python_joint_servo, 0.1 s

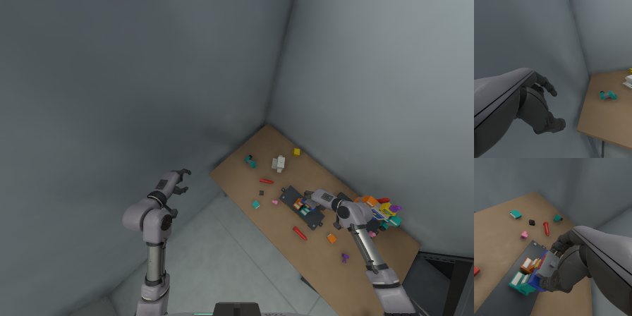R joints -20 38 103 63 -52 -49, 342 -381 145, 2 0 -100, 71 71 1, 49, tips 16 12 125, 23 76 125, 5 76 125, -12 43 55, -28 41 51. L joints -21 3 136 19 -59 0, 403 214 329, 30 -29 -91, -94 7 -33, 31, tips 15 -14 125, 23 -78 126, 5 -44 74, -11 -40 66, -27 -38 60. Torso joints 670. Base. Head 0 66. Camera 219 0 980, 41 0 -91, 0 -100 0
right.servo_j([-0.353, 0.657, 1.792, 1.101, -0.900, -0.862])
right.gripper.move(0.049)
right.move_thumb(0.016, 0.012, 0.125)
right.move_index(0.023, 0.076, 0.125)
right.move_middle(0.005, 0.076, 0.125)
right.move_ring(-0.012, 0.043, 0.055)
right.move_little(-0.028, 0.041, 0.051)
left.servo_j([-0.360, 0.060, 2.372, 0.336, -1.030, 0.004])
left.gripper.move(0.031)
left.move_thumb(0.015, -0.014, 0.125)
left.move_index(0.023, -0.078, 0.126)
left.move_middle(0.005, -0.044, 0.074)
left.move_ring(-0.011, -0.040, 0.066)
left.move_little(-0.027, -0.038, 0.060)
torso.move(0.670)
base.move(0.000, 0.000, 0.000)
head.move(0.001, 1.153)

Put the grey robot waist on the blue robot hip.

right.gripper.move(0.035)
right.move_thumb(0.016, 0.024, 0.123)
right.move_index(0.023, 0.071, 0.125)
right.move_middle(0.005, 0.069, 0.124)
right.move_ring(-0.012, 0.043, 0.056)
left.gripper.move(0.032)
left.move_ring(-0.012, -0.040, 0.066)
